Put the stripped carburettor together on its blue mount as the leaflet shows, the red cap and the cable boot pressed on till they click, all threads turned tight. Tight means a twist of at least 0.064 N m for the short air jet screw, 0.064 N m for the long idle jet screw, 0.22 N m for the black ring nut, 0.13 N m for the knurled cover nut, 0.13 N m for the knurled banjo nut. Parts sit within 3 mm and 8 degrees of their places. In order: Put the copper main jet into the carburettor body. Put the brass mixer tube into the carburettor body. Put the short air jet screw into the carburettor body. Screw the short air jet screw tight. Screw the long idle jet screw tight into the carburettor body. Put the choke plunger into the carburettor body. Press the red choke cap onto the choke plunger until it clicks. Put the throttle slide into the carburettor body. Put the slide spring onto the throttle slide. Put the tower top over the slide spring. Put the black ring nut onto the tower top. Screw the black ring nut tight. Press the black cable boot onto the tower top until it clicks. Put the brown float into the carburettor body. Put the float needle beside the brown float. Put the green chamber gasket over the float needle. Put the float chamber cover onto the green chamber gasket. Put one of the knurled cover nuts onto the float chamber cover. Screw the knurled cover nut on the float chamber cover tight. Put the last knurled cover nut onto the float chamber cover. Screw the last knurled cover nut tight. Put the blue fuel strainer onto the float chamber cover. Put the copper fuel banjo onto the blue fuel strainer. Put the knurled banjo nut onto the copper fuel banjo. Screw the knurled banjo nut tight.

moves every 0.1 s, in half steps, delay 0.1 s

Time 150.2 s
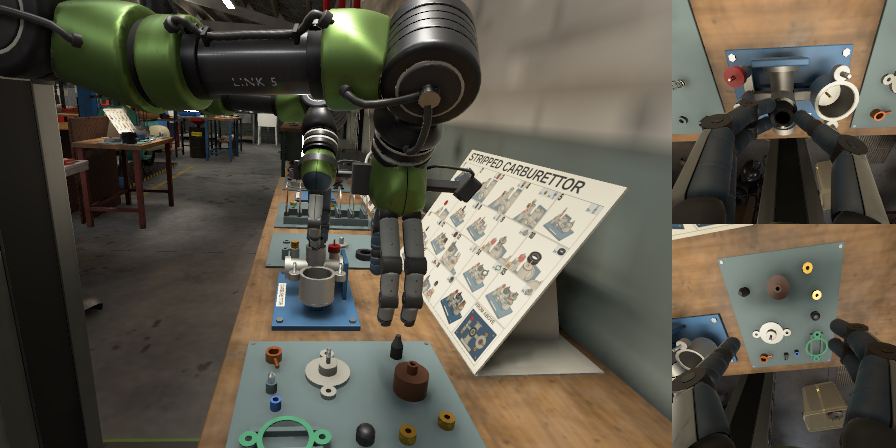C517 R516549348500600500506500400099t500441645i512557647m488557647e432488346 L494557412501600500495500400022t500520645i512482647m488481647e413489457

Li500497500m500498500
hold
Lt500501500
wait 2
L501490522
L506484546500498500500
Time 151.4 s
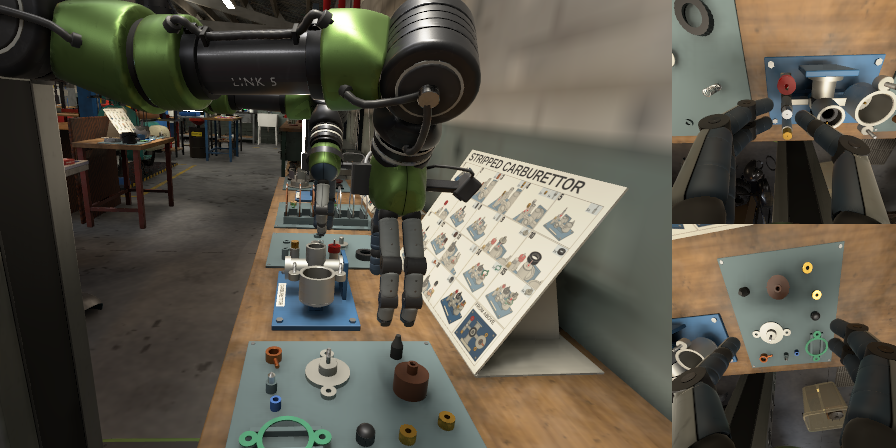C517 R516549348500600500506500400099t500441645i512557647m488557647e432488346 L497557435501600499497499400020t500519645i512482646m488482646e412489459

L511528627502496500500t500489496i500510497m500509498
L499538598t500501501i500499501m500499501
L488544569
L480546537i500494502
L479540515
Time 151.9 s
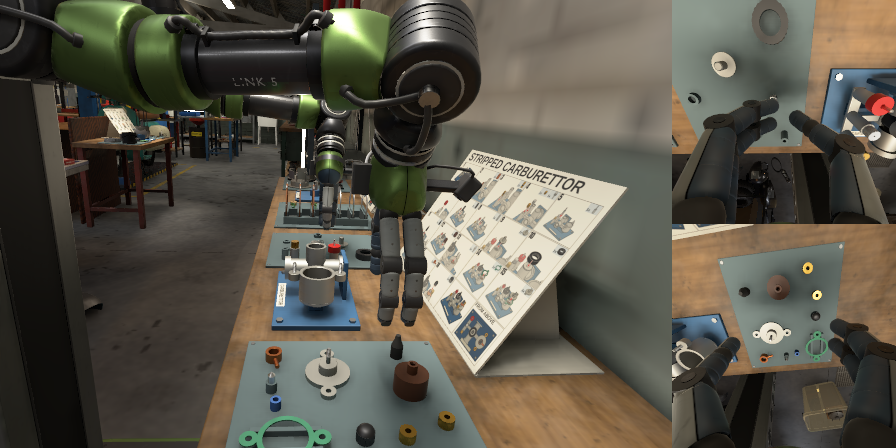C517 R516549348500600500506500400099t500441645i512557647m488557647e432488346 L498565458500600499499499400017t500517645i512483647m488483647e415489460

L484526503i500499500
L492512500502500500500
hold
hold
hold
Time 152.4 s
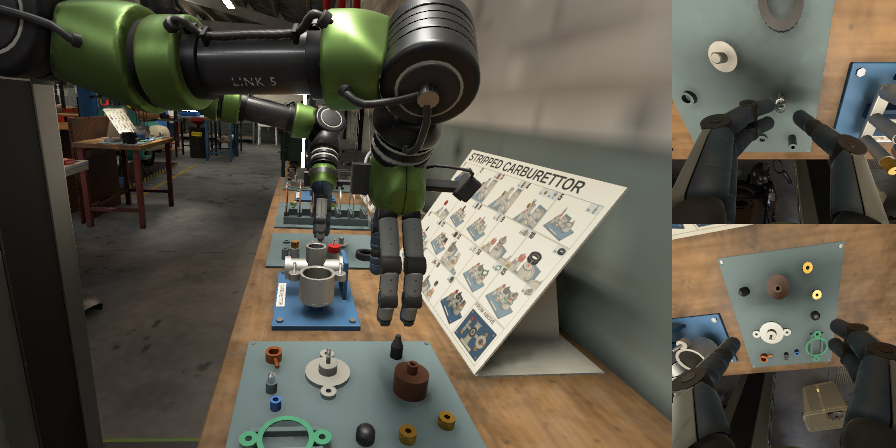C517 R516549348500600500506500400099t500441645i512557647m488557647e432488346 L495570459500600500499500400019t500519646i512482647m488482647e414489460

L500510500
L500522500
L500528500
L498524502
L498514502
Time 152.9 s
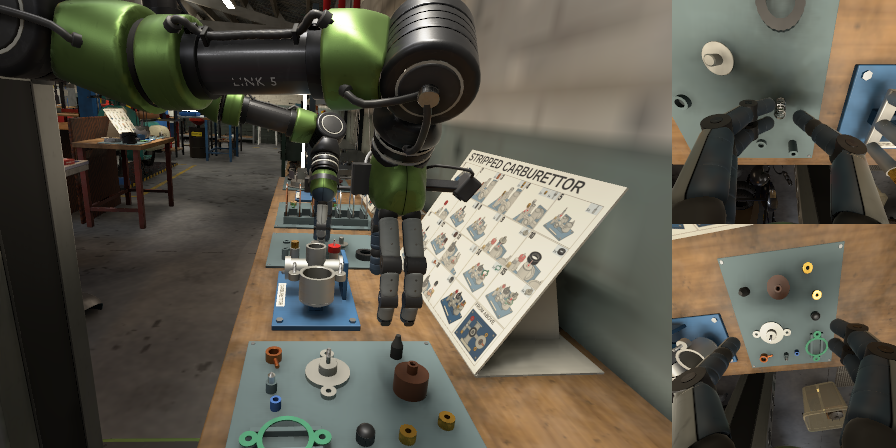C517 R516549348500600500506500400099t500441645i512557647m488557647e432488346 L496574459500600500499500400019t500519646i512482647m488482647e416489460

L498506500
hold
Lt500496500i500505500m500505500
Lt500495500i500506500m500506500
Lt500495500i500506500m500506500
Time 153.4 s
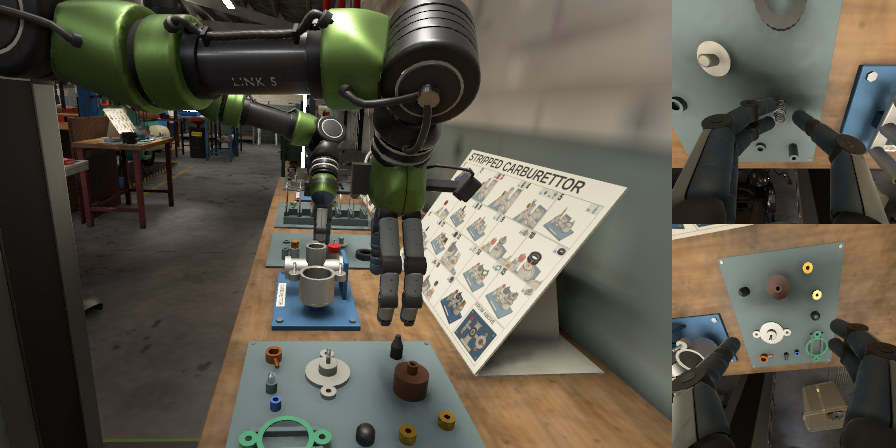C517 R516548348500600500506500400099t500441645i512557647m488557647e432488346 L496575459500600500499500400013t500516646i512485647m488485647e416489461

Lt500495500i500506500m500506500
Lt500495500i500506500m500506500
Lt500497500i500506500m500506500
Lt500497498i500503498m500503498
Lt500494497i500504497m500504497
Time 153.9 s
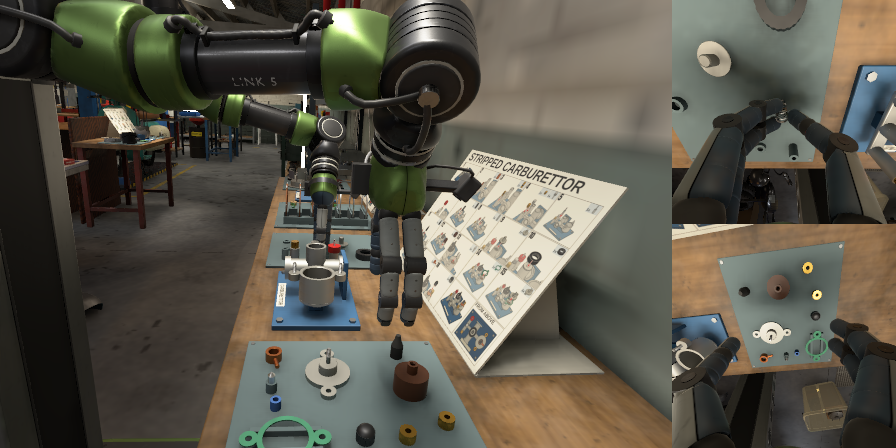C517 R516549348500600500506500400099t500441645i512557647m488557647e432488346 L496575459500600500499500400004t500512646i512491648m488491648e416489461

L498498500
L498488500t500494498i500504499m500505498
L498478500i500504499
L498468500
L498464500
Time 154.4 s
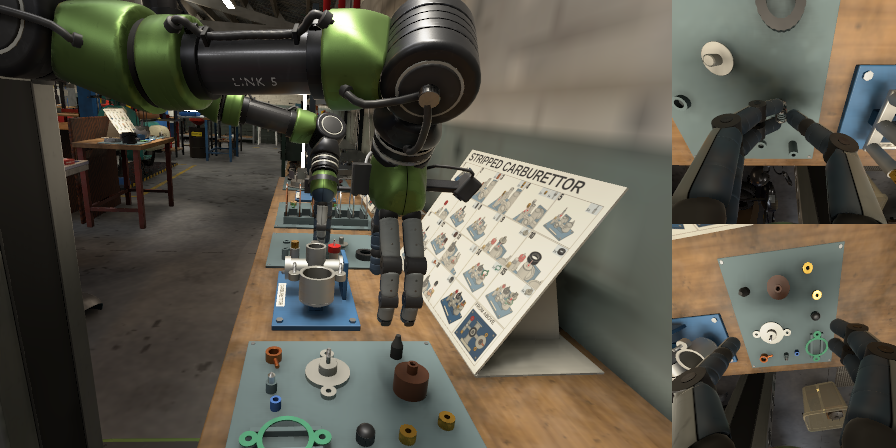C517 R516549348500600500506500400099t500441645i512557647m488557647e432488346 L496572459500600500499500400003t500511645i512491647m488490647e415489460

L498472500
hold
hold
hold
L498480494
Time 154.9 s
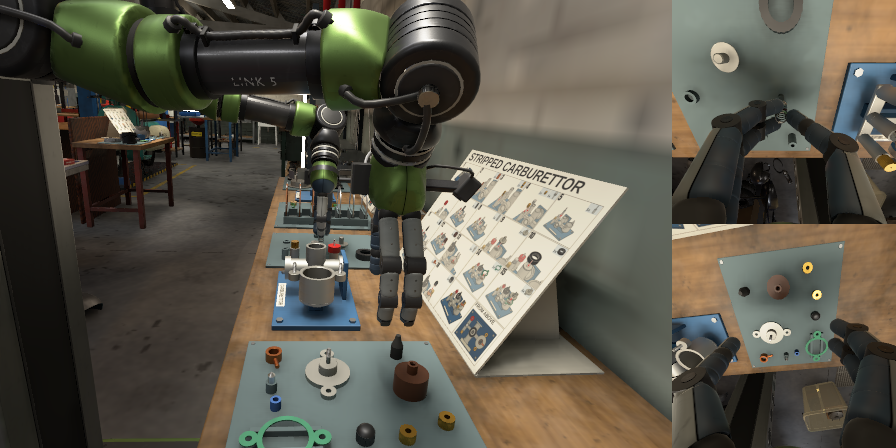C517 R516549348500600500506500400099t500441645i512557647m488557647e432488346 L496568459500600500499500400003t500511645i512491647m488490647e414489460

L499462480
L497448450
L494444418
L492446387502500500500
L493450369
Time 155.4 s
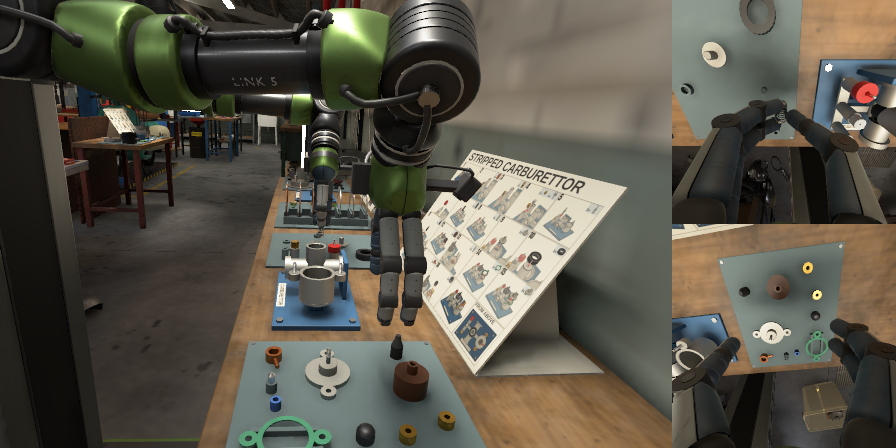C517 R516548348500600500506500400099t500441645i512557647m488557647e432488346 L495558446500600501499501400003t500511645i512491647m488490647e410489459

L493456361502500500500
L493460363
L492466377500500500500
L493476398
L496492432
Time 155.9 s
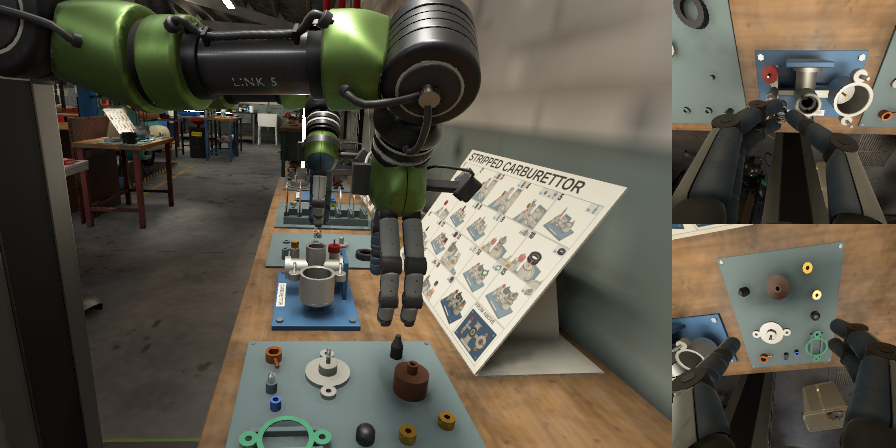C517 R516549348500600500506500400099t500441645i512557647m488557647e432488346 L494549417500600503499503400003t500511645i512491647m488490647e412489458

L496506462
L497510486
hold
hold
hold
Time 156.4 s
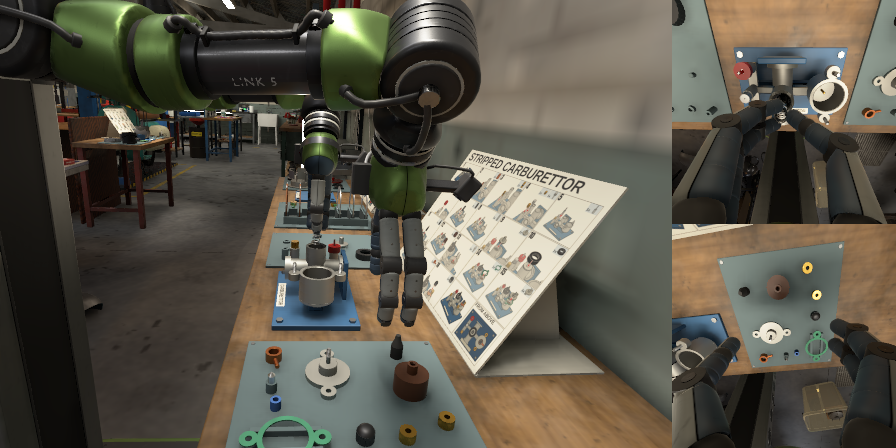C517 R516549348500600500506500400099t500441645i512557647m488557647e432488346 L494551412500600503499503400003t500511645i512491647m488490647e413489457

L498502502
L498504502
L498510502
L498516502
L498520500
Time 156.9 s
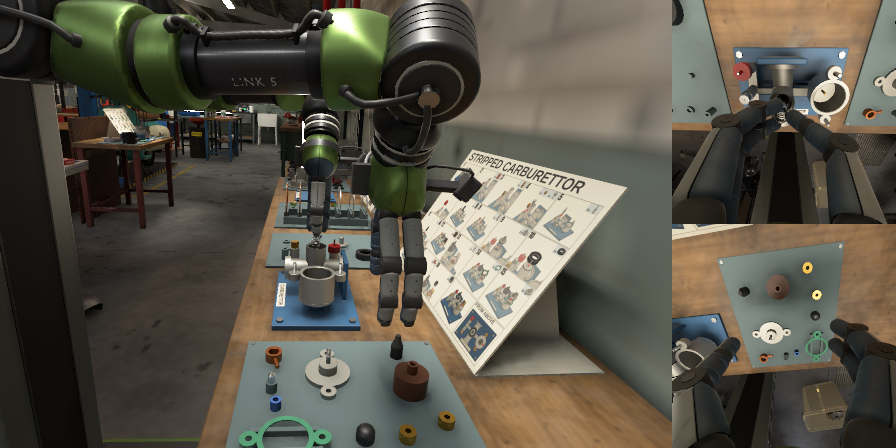C517 R516549348500600500506500400099t500441645i512557647m488557647e432488346 L494552412500600503499503400003t500511645i512491647m488490647e413489457

L498518500
L498512500
hold
hold
hold
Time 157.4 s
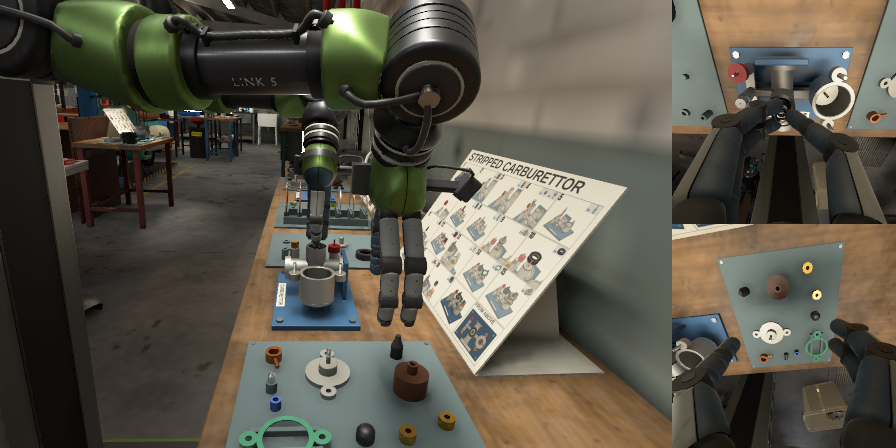C517 R516549348500600500506500400099t500441645i512557647m488557647e432488346 L494555412500600502499502400003t500511645i512491647m488490647e414489457

L498508502
L498516502t500496499m500504499
Lt500499500i500501500m500501500
L498506500t500501500i500499500m500499500
Lt500502500i500498500m500498500
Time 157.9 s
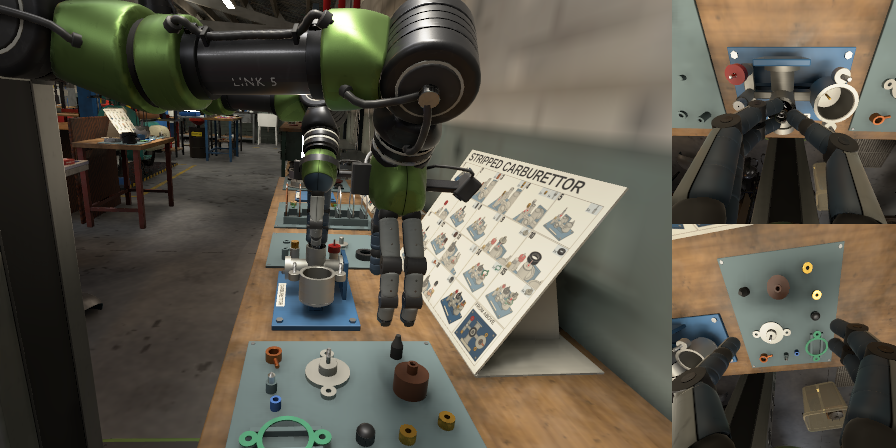C517 R516549348500600500506500400099t500441645i512557647m488557647e432488346 L494557412500600502499502400005t500512646i512490647m488489647e414489457

Lt500503500i500497500m500497500
Lt500504500i500496500m500496500
Lt500504500i500496500
Lt500502500
hold
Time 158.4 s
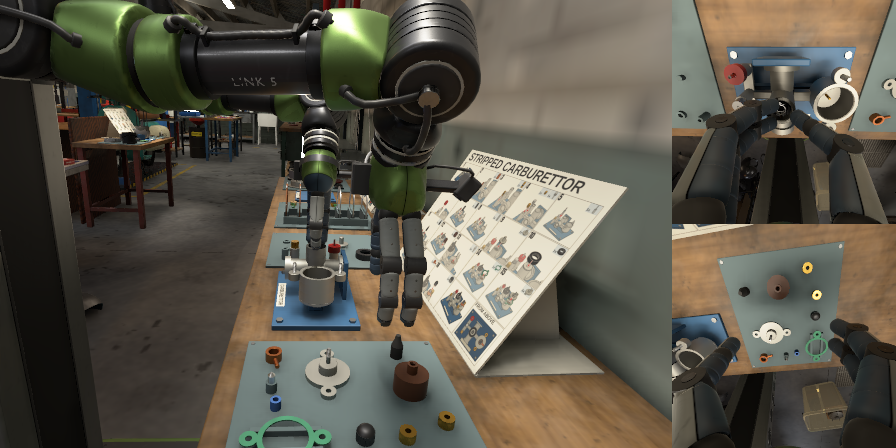C517 R516549348500600500506500400099t500441645i512557647m488557647e432488346 L494557412500600502499502400014t500516646i512485647m488485647e414489457

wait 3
L501492514m500500499
L506486532t500503500i500497499m500497499
L517488567
L525498597i500497500m500497500
L532508624
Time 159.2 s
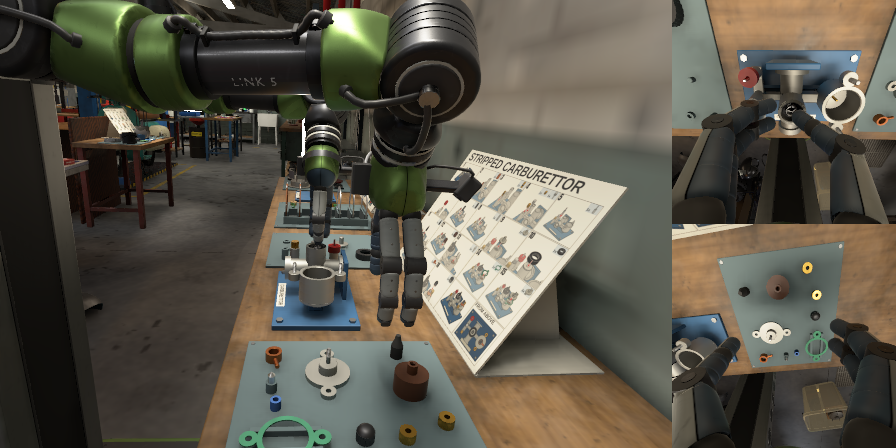C517 R516549348500600500506500400099t500441645i512557647m488557647e432488346 L496556420500600502499502400019t500519646i512482646m488483646e413489458

L535514636498500500500
L537518644
L537518644
L535520644500500500500
L533520640
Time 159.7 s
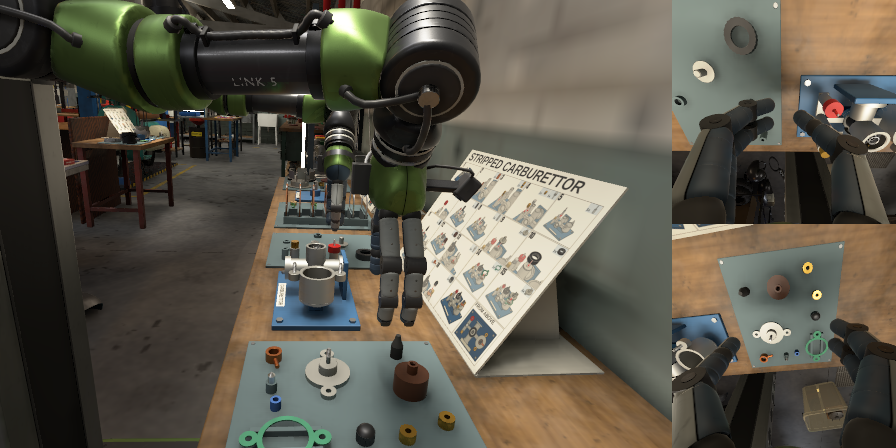C517 R516549348500600500506500400099t500441645i512557647m488557647e432488346 L504559451500600500499500400020t500519646i512481647m488482646e421488461

L529526632
L522532615
L508540587
L493546554500500500500
L485542525
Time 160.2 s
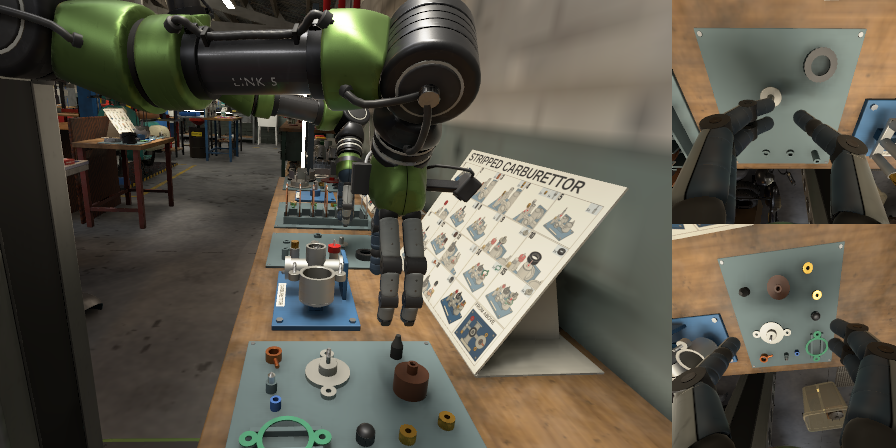C517 R516549348500600500506500400099t500441645i512557647m488557647e432488346 L509567477500600500499500400020t500519646i512481647m488482646e431486467

L484534509
L488520501
hold
hold
hold
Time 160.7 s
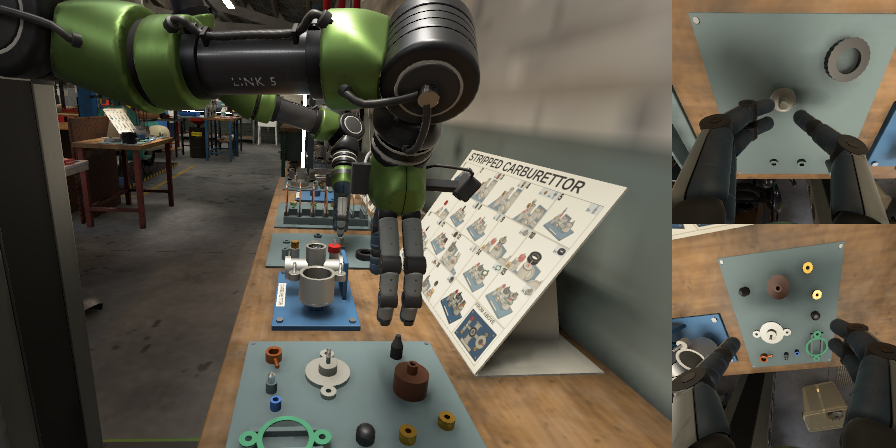C517 R516548348500600500506500400099t500441645i512557647m488557647e432488346 L507573479500600500499500400020t500519646i512481647m488482646e432486468

L496510500
L492520500
L494524500
L496522500
L498516500
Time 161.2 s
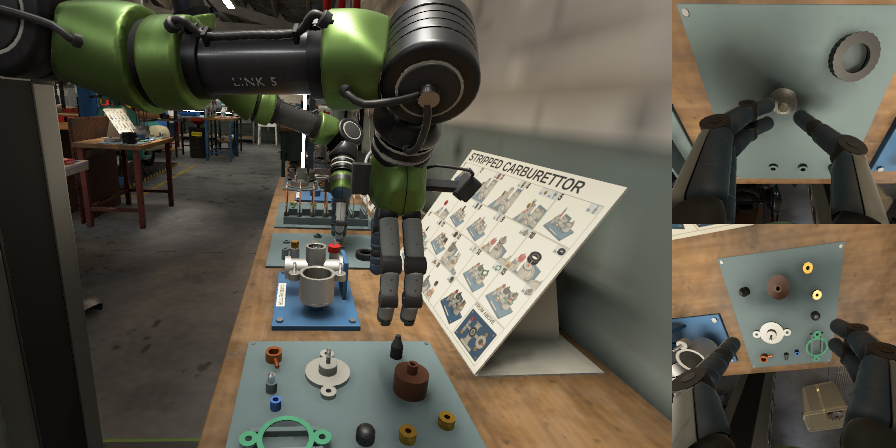C517 R516548348500600500506500400099t500441645i512557647m488557647e432488346 L506577479500600500499500400020t500519646i512481647m488482646e433485468

L498510500
hold
hold
hold
Lt500495500i500505500m500504500
hold
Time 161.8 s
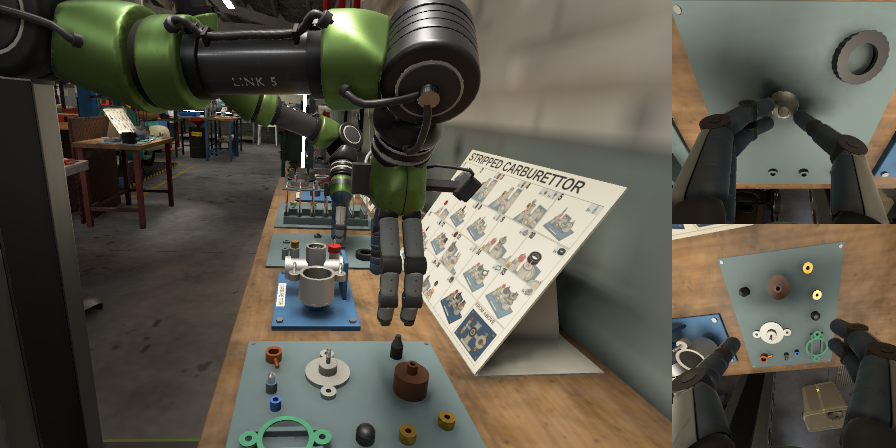C517 R516548348500600500506500400099t500441645i512557647m488557647e432488346 L506578479500600500499500400019t500518646i512482647m488482646e433485469

Lt500495500i500505500m500505500
Lt500495500i500505500m500505500
Lt500495500i500505500m500505500
Lt500495500i500506500m500505500
Lt500500499i500501500m500505500
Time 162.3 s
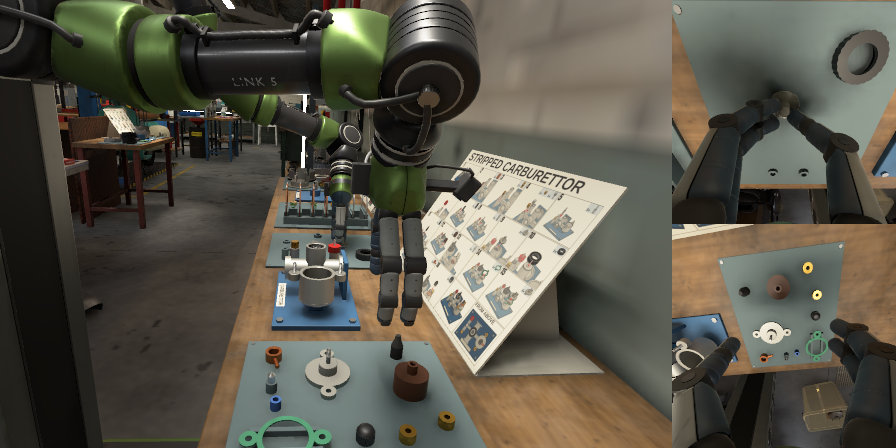C517 R516549348500600500506500400099t500441645i512557647m488557647e432488346 L506578479500600500499500400005t500511646i512488648m488490647e433485469

L498500500t500501499m500505500
Lm500505500
Lt500495499i500505498m500501499
Lt500492498i500507498m500501499
Lm500500499
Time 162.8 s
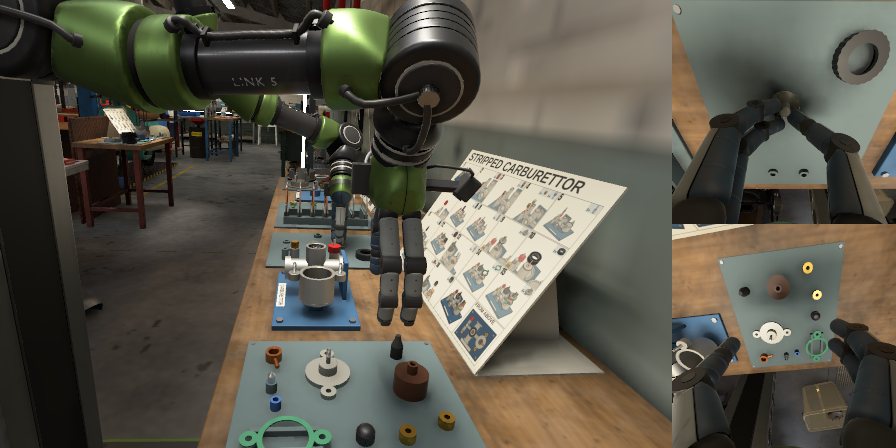C517 R516549348500600500506500400099t500441645i512557647m488557647e432488346 L506579479500600500499500400002t500511645i512488647m488495646e433485469

L498494500
L498486500i500508497
L498476500t500496499
L498470500
L498472500
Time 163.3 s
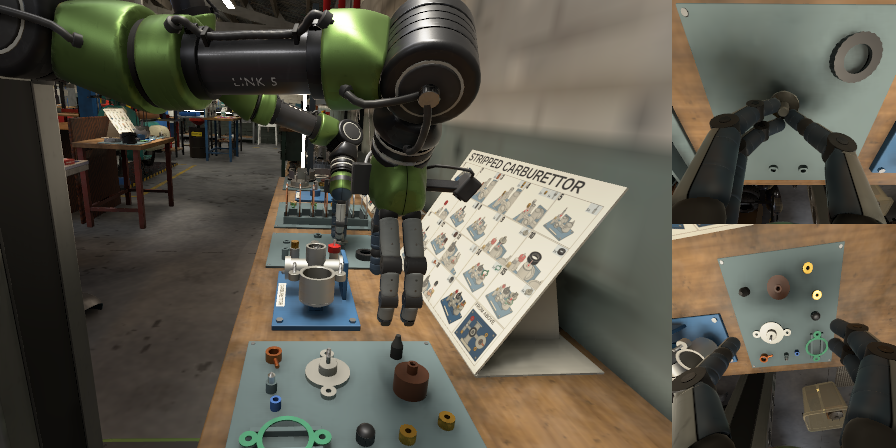C517 R516549348500600500506500400099t500441645i512557647m488557647e432488346 L506575479500600500499500400001t500510645i512488648m488495645e432486468

L498482500
hold
hold
hold
L495482480
L488466457502500500500
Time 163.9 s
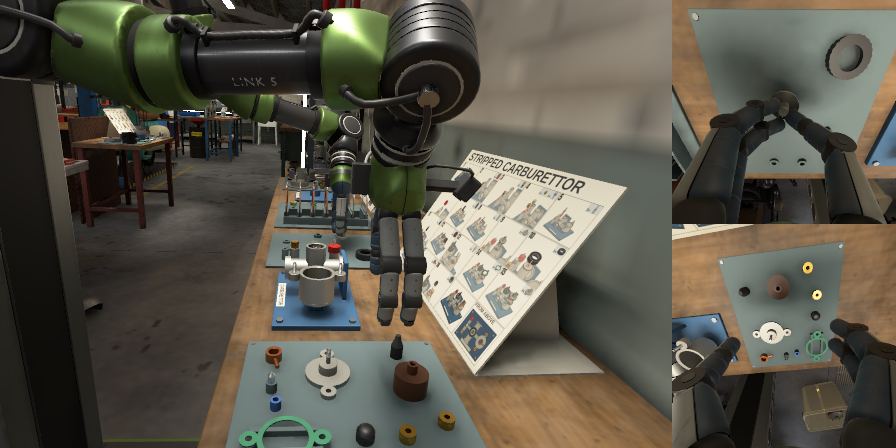C517 R516549348500600500506500400099t500441645i512557647m488557647e432488346 L506573479500600500499500400001t500510645i512488648m488495645e430486467

L480456421
L474454392504500500500
L471456372
L469458362502500498500
L467460360502500498500
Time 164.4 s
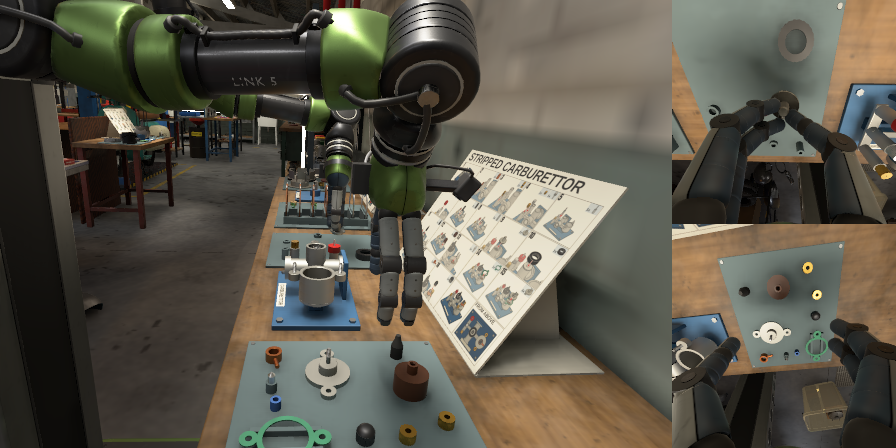C517 R516548348500600500506500400099t500441645i512557647m488557647e432488346 L502563458500600503499503400001t500510645i512488648m488495645e417489460

L467460358502500500500
L467460360502500500500
L469460364
L470468376500500500500
L475476395500500500500
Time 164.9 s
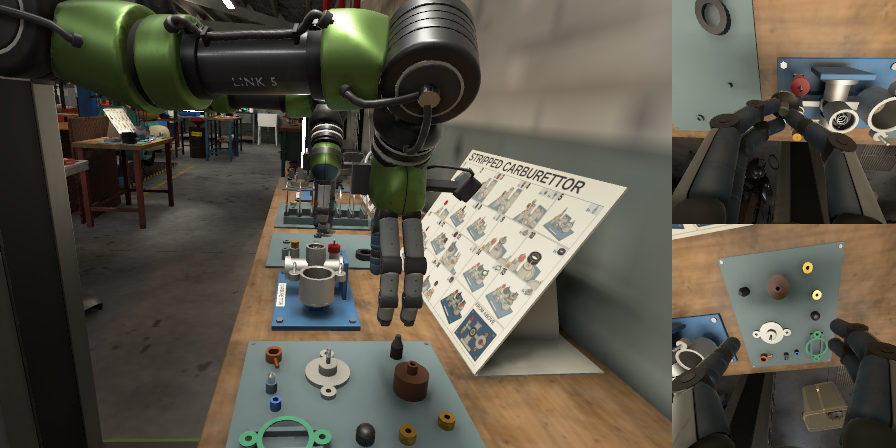C517 R516549348500600500506500400099t500441645i512557647m488557647e432488346 L495554426500600506499506400001t500510645i512488648m488495645e411489458

L484494425
L490506457
L495510482
hold
hold
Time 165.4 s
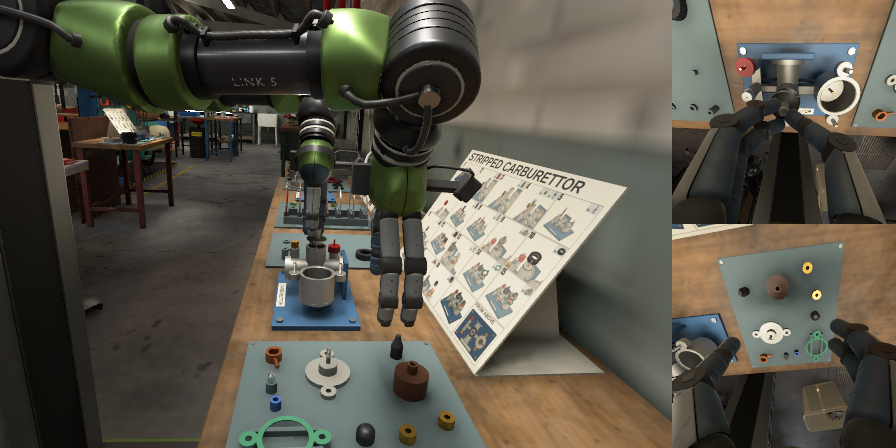C517 R516549348500600500506500400099t500441645i512557647m488557647e432488346 L493554413500600506499506400001t500510645i512488648m488495645e412489458

hold
L498502502
L498504500
L498508500
L498510500
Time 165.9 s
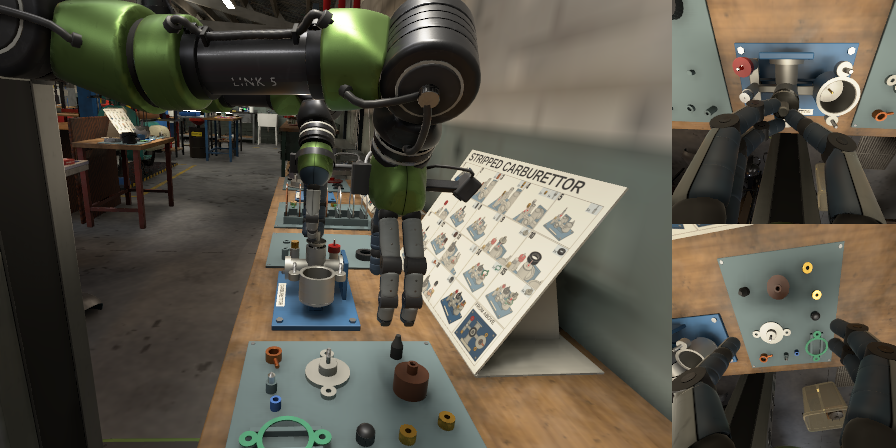C517 R516549348500600500506500400099t500441645i512557647m488557647e432488346 L493555412500600506499506400001t500510645i512488648m488495645e412489458

L498508502
hold
hold
hold
L498500500
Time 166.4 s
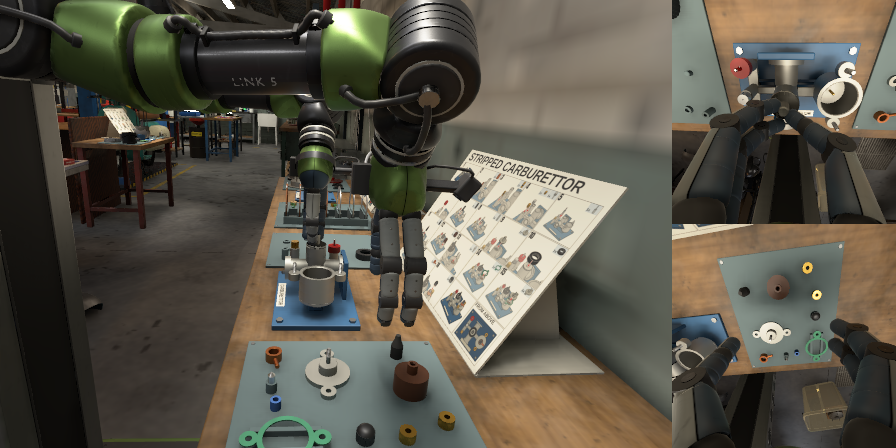C517 R516549348500600500506500400099t500441645i512557647m488557647e432488346 L493556413500600506499506400001t500510646i512488648m488495645e412489458

L498502500t500497499i500507498
Lt500499500i500502499
Lt500501500i500499500m500499500
Lt500502500i500498500m500497500
Lt500504500i500497500m500496500
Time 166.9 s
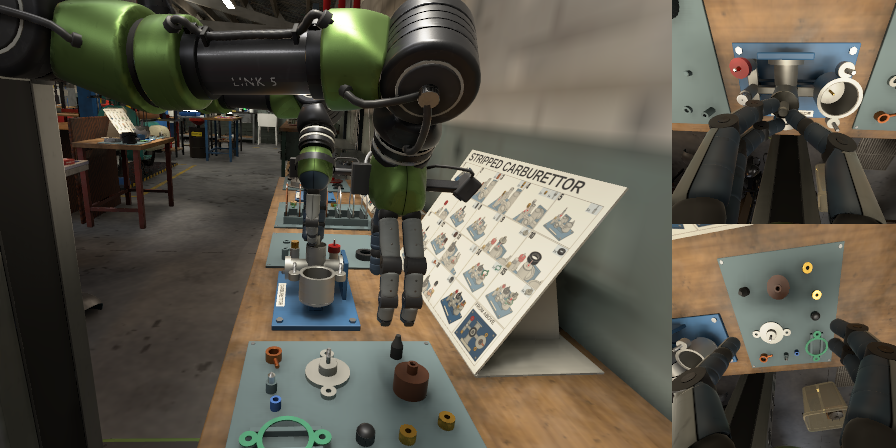C517 R516549348500600500506500400099t500441645i512557647m488557647e432488346 L493556412500600506499506400004t500511646i512486648m488494645e412489458

Lt500505500i500496500m500495500
Lt500505500i500496499m500493501
Li500499499m500493501
hold
hold
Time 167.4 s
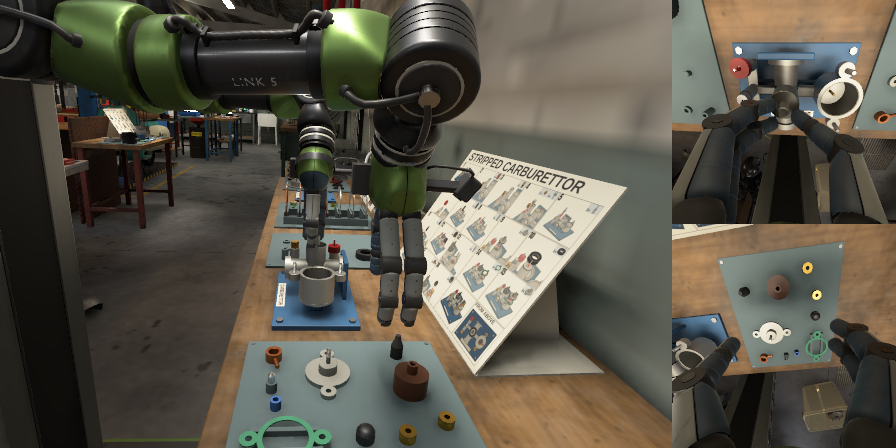C517 R516549348500600500506500400099t500441645i512557647m488557647e432488346 L493556413500600506499506400015t500517646i512483647m488485646e412489458

hold
Li500501500
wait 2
L498484504
L503470510500496500500
L518464531500488500500
L535470556498478500500t500504500i500497500m500496501
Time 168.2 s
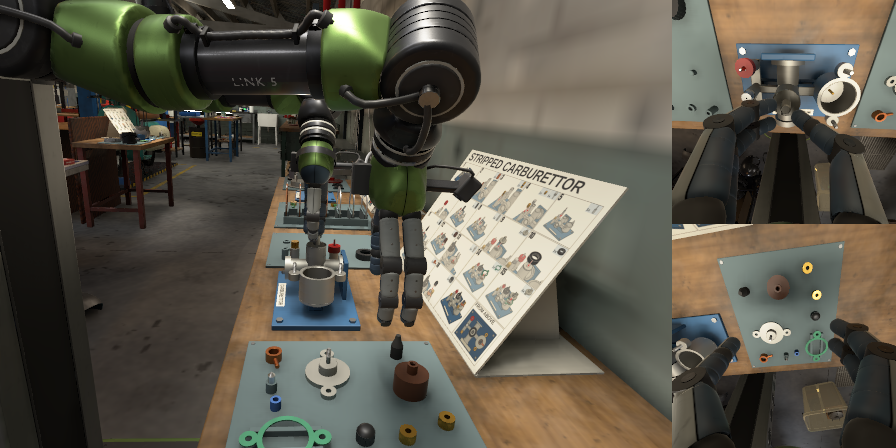C517 R516549348500600500506500400099t500441645i512557647m488557647e432488346 L494552415500600506502506400016t500517646i512484647m488484646e412489458

L554492585498468500500t500512500i500488500m500488501
L567516604498460500500t500518500i500482500m500482500
L574534616498456498500
L576542620498454498500
L574544620498454498500
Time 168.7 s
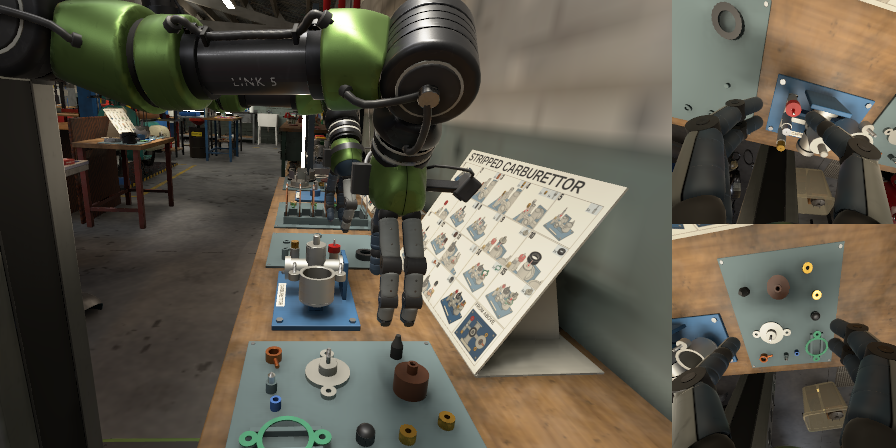C517 R516549348500600500506500400099t500441645i512557647m488557647e432488346 L508556437499600503532503405051t500535646i512467647m488467647e418489458

L574546618498454498500
L568548610498458496500
L559552595498462496500
L537556566500470496500
L516558537500480498500
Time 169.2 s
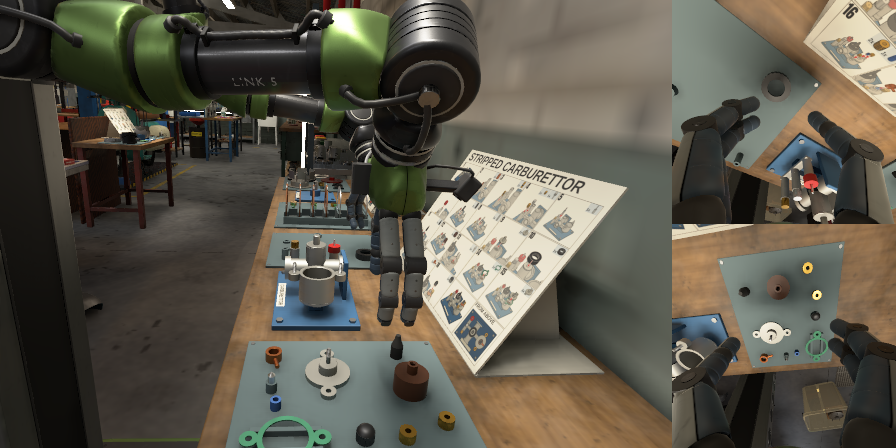C517 R516549348500600500506500400099t500441645i512557647m488557647e432488346 L523567460499600500560500420053t500536646i512465647m488466647e431486462

L497550512
L492536498500496498500
L490520493
hold
L496502498
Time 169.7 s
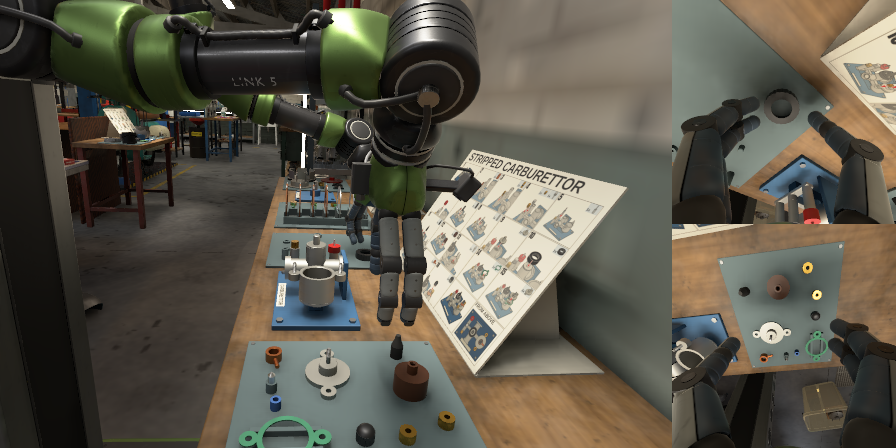C517 R516548348500600500506500400099t500441645i512557647m488557647e432488346 L522575461500600500563500423053t500536646i512465647m488466647e432486463

hold
hold
L498512500
L496522500
L496528502
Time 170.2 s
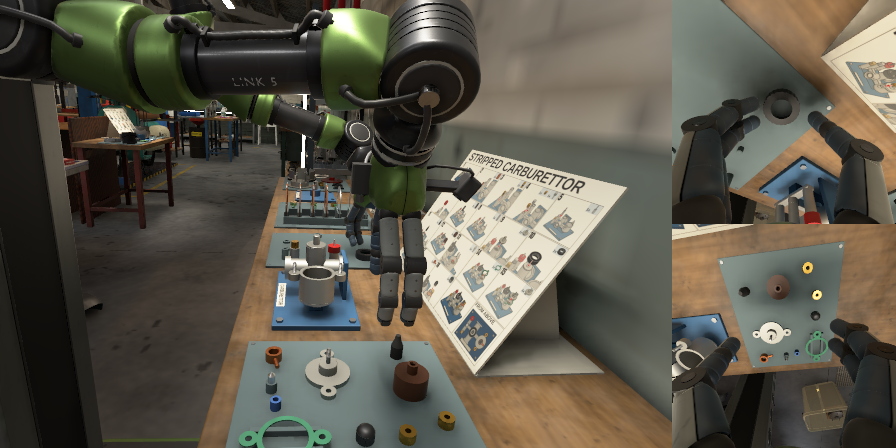C517 R516549348500600500506500400099t500441645i512557647m488557647e432488346 L522577461500600500563500423053t500536646i512465647m488466647e433486463

L496524502
L498514502
hold
hold
Lt500495500i500505500m500504500
Li500506500m500505500
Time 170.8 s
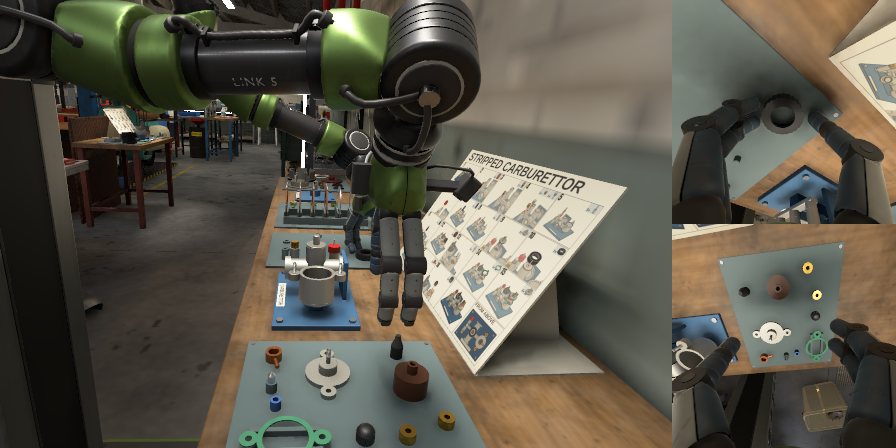C517 R516549348500600500506500400099t500441645i512557647m488557647e432488346 L522581462500600500563500423053t500536646i512466647m488466647e435485463

Lt500494500m500505500
Lt500494500i500506500m500505500
Lt500494500i500506500m500505500
Lt500499500i500501500m500501500
Lt500494498i500505498m500504499
